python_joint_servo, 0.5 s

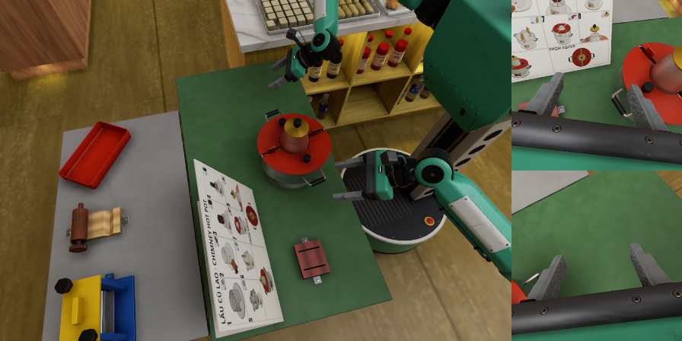R joints 113 51 -125 126 -137 79 110, 600 -302 210, 67 -32 -67, -43 -90 -1, 80. L joints 62 55 -54 127 -129 64 39, 602 173 288, 72 -40 -57, -49 -87 0, 80. Torso joints 633. Base. Camera 901 445 970, -14 -47 -87, -95 32 -2
right.servo_j([1.978, 0.895, -2.185, 2.191, -2.387, 1.377, 1.915])
right.gripper.move(0.080)
left.servo_j([1.085, 0.963, -0.946, 2.221, -2.246, 1.121, 0.678])
left.gripper.move(0.080)
torso.move(0.633)
base.move(0.000, 0.000, 0.000)

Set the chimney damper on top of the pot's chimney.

finish()
